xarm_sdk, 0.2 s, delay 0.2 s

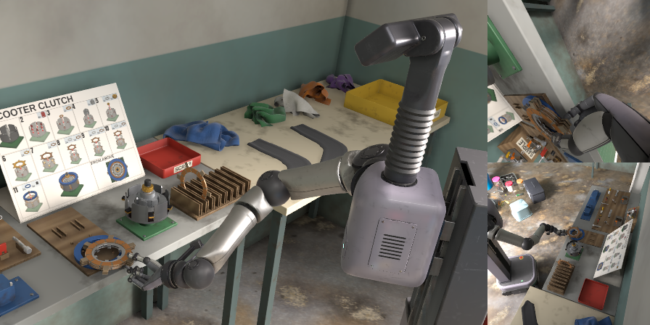R 612 -60 27, 94 -23 24, 23 -6 -97, 14, tips 13 22 104, 13 60 106, 6 36 62, -8 34 55. Base. Camera 219 1015 919, 12 -88 -47, -98 -18 10
arm.set_servo_cartesian([612.0, -60.0, 26.8, -76.3, -0.1, -103.8])
arm.set_gripper_position(146)
arm.move_thumb(12.5, 21.6, 104.2)
arm.move_index(12.6, 59.9, 106.1)
arm.move_middle(5.7, 36.1, 61.9)
arm.move_ring(-8.2, 33.9, 55.2)
base.move(0.0, 0.0, 0.0)

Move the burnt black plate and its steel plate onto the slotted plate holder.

arm.set_servo_cartesian([576.1, -59.1, 35.9, -81.5, 0.1, -103.2])
arm.set_gripper_position(142)
arm.move_thumb(12.8, 21.7, 104.2)
arm.move_index(12.6, 57.7, 105.0)
arm.move_middle(5.7, 36.2, 62.0)
arm.move_ring(-8.3, 33.9, 54.8)
base.move(0.2, 0.2, 0.0)
